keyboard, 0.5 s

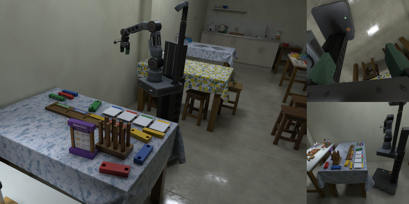R -245 482 2156, 0 100 0, -59 0 81, 94. Base. Camera 839, 3 42 91, 100 -8 0

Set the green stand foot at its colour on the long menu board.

> s1 B 25 0 1.4
